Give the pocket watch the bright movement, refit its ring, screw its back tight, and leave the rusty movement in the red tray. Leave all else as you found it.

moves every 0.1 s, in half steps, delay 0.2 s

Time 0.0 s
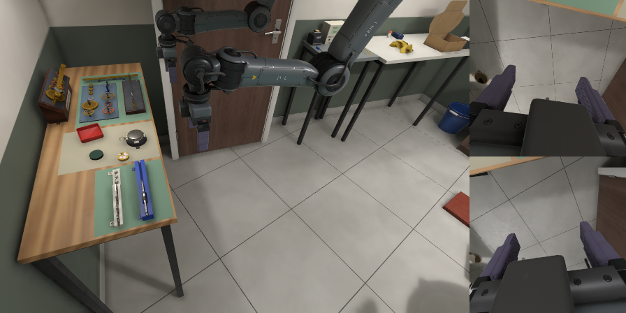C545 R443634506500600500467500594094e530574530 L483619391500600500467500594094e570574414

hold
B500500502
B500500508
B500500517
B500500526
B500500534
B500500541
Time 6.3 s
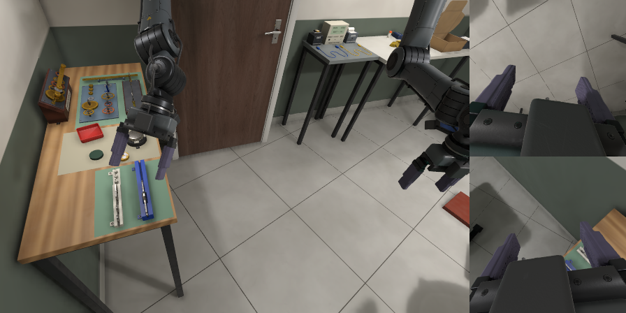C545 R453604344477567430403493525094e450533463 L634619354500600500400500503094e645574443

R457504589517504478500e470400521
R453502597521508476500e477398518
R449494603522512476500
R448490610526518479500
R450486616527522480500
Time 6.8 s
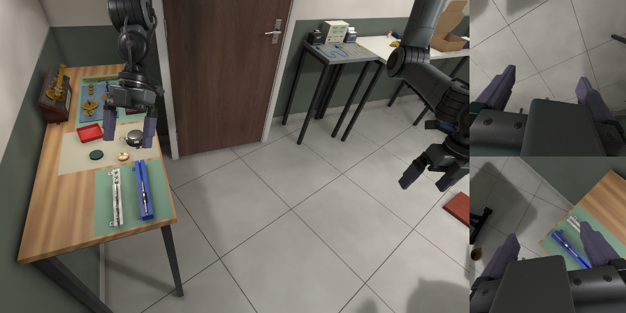C545 R441604368491580441405510529094e441506469 L634619354500600500400500503094e645574443

R451478617527524480500
R453472617527526482500
R456468613526530485500
R459464610524532486500
R464458606523532488500
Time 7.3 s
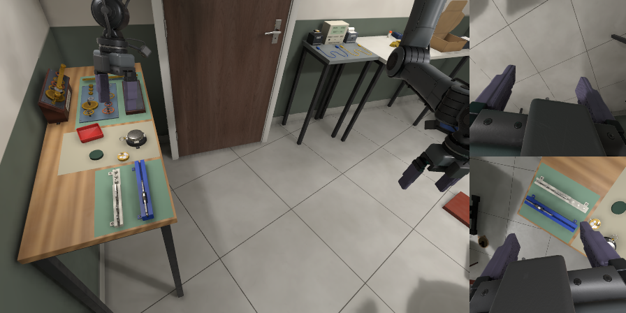C545 R427598400496593465417516553094e441479474 L634619354500600500400500503094e645574443

R468454600521532489500
R473456591520530492500e523440508
R478456583518530492500e524444501
R483456574517528493500e524452505
R486460566516526496500e521460504
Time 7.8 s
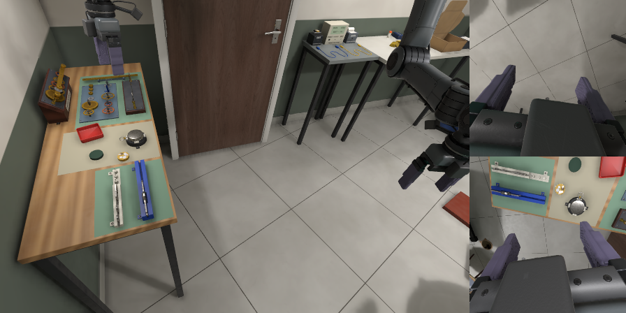C545 R418587428498599485438510578094e446460478 L634619354500600500400500503094e645574443

R489464557512524497500e520464502
R493470546509520496500e518470501
R496474536507514497500e515476500
R496480528506510500500
R497488519504508500500
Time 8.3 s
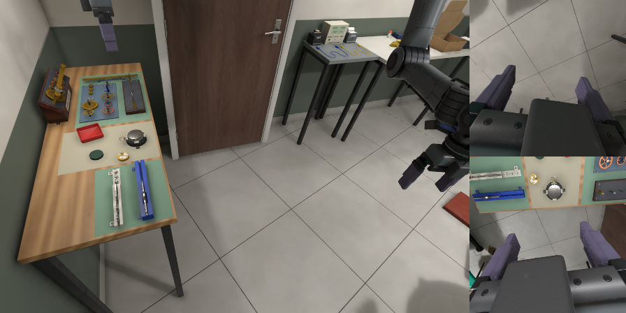C545 R414576443500600497458502591094e452449479 L634619354500600500400500503094e645574443

R499494509
hold
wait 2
R500502500 L500502500
R500506500 L500506500
R500514500e499514498 L500512500e500514500
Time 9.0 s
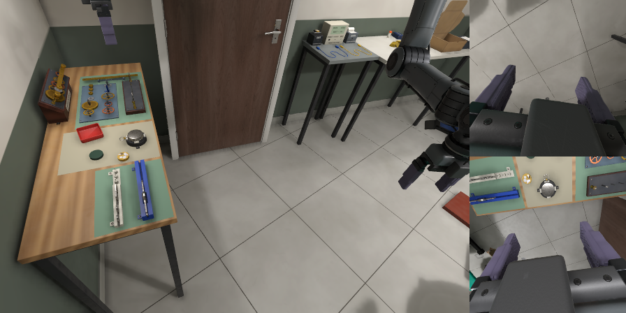C545 R414574447500600500462500592094e454446479 L634619354500600500400500503094e645574443

R500522500e501522497 L500520500e500524500
R502528499e502530499 L500528500e500532500
R500532500e502534499 L500534500e500536500
R500542500e499542498 L500542500e500540500
R500548500e496546500 L500548500e500542500
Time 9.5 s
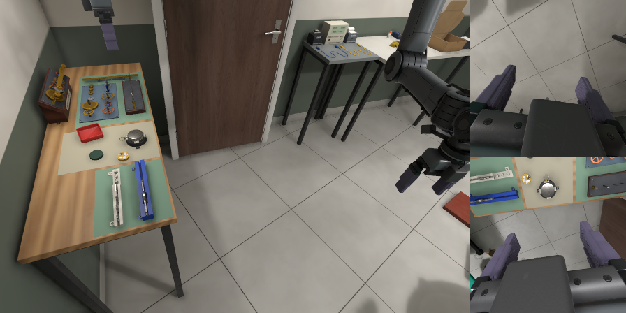C545 R414579447500600500462500592094e454451479 L634623354500600500400500503094e645578443

R500550500e496550500 L500552500e500542500
R500548500e497548499 L500548500e501542502
R500542500e499542498 L500542500e500542500
R500540500e500540500 L500538500e500542500
R500540500e500542500 L500540500e500542500
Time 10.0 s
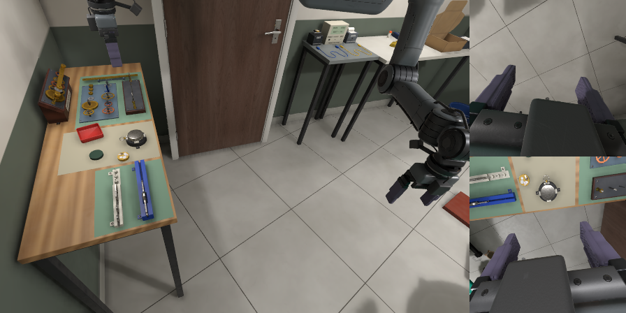C545 R414592447500600500462500592094e453463479 L634637354500600500400500503094e645590443

R500542500e500542500 L500542500e500542500
R500542500e500544500 L500542500e500542500
R500544500e498544501 L500542500e500542500
R500542500e500542500 L500542500e500542500
R500540500e500542500 L500542500e500542500
